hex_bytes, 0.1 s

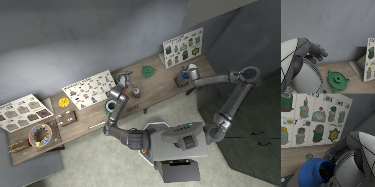R 401 1214 550, -2 100 0, 38 0 92, 47, tips 13 17 134, 27 79 136, 7 81 135, -11 46 60. L -70 1146 456, 73 64 24, 32 -1 -95, 104, tips 8 15 130, 25 -117 132, 7 -117 133, -12 -118 128. Base. Camera 1436, -1 96 28, 100 1 0

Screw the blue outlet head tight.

7FA8047FF7FA7E6AABB008008008008008008008008008008008008007FC7FE7FE800800800000800800800800800800800800800800800800800800800
